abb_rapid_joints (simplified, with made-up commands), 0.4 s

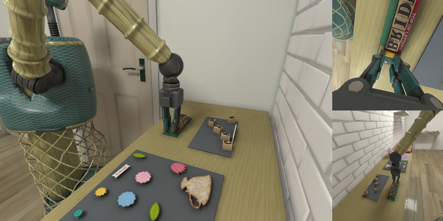R joints 148 25 9 111 -38 -45 133, 690 -313 43, 0 1 -100, 94 -34 0, 22. Torso joints 569. Base. Camera 739 -929 355, -10 92 -38, 99 11 -1
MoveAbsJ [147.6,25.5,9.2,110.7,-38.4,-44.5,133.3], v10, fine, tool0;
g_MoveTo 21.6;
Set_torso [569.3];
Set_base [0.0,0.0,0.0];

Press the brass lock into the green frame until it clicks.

MoveAbsJ [146.4,25.0,8.8,110.6,-38.7,-43.4,133.3], v20, fine, tool0;
g_MoveTo 0.0;
Set_base [-0.1,0.0,0.0];
